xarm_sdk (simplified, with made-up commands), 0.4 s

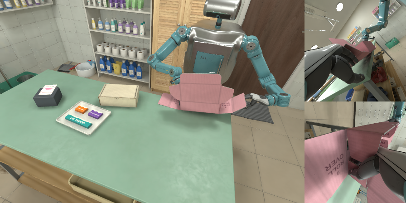R 561 -81 803, 78 1 -63, -14 98 -16, 0, tips 16 37 124, 21 50 125, 3 46 121. L 451 269 835, 21 -64 -74, -23 71 -67, 40, tips 15 -19 124, 21 -74 125, 4 -74 125. Base. Camera 1382 25 1465, -73 -28 -63, -38 92 3
right.set_servo_cartesian([560.7, -81.5, 803.5, -166.2, 49.5, -161.3])
right.set_gripper_position(0)
right.move_thumb(16.5, 37.3, 124.1)
right.move_index(20.5, 50.2, 125.5)
right.move_middle(3.0, 46.0, 121.1)
left.set_servo_cartesian([451.1, 268.7, 834.6, -138.0, -0.1, -162.1])
left.set_gripper_position(351)
left.move_thumb(14.9, -19.1, 124.5)
left.move_index(21.2, -74.0, 125.4)
left.move_middle(4.1, -73.7, 125.1)
base.move(0.0, 0.0, 0.0)

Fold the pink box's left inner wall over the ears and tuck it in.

right.set_servo_cartesian([562.1, -82.5, 791.9, -165.0, 49.2, -160.6])
right.move_thumb(21.1, 77.0, 101.7)
right.move_index(18.3, 22.7, 109.7)
right.move_middle(4.5, 40.8, 117.6)
left.set_servo_cartesian([477.9, 239.9, 863.9, -135.7, -0.1, -166.3])
left.set_gripper_position(357)
left.move_thumb(15.0, -19.0, 124.5)
left.move_index(21.2, -74.7, 125.6)
left.move_middle(4.1, -75.7, 126.1)
base.move(0.1, 0.1, 0.0)
